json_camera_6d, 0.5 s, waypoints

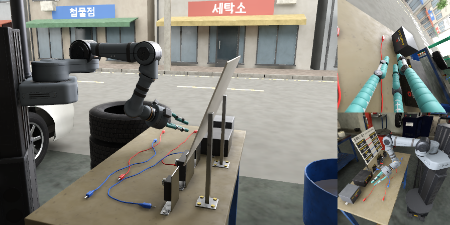R 73 68 1408, 74 29 60, 34 -94 3, 28. Base. Camera 461, 1 -97 -23
{"arm": {"position": [0.073, 0.068, 1.408], "rotation": [-0.575, -0.185, 0.797, 0.342, -0.939, 0.029], "gripper": 0.028}, "base": [0.000, 0.000, 0.000]}

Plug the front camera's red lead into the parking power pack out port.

{"arm": {"position": [0.124, 0.069, 1.526], "rotation": [-0.859, -0.120, 0.497, 0.217, -0.966, 0.142], "gripper": 0.028}, "base": [0.000, 0.000, 0.000]}
